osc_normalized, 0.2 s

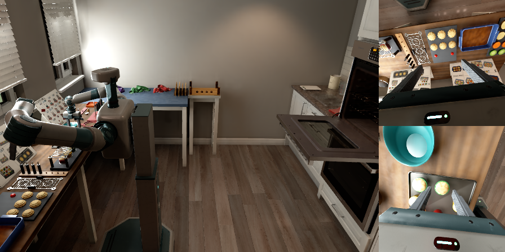R 550 -553 74, 0 0 -100, -100 2 0, 68. L 479 270 356, 33 -1 -94, 1 100 0, 126. Base. Camera -367 1487 1057, -1 -91 -42, -100 1 1

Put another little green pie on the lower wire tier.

[0.000, 0.002, -0.089, 0.000, 0.000, 0.000, -0.06, 0.000, 0.000, 0.000, 0.000, 0.000, 0.000, -0.97, 0.000, 0.000, 0.000]
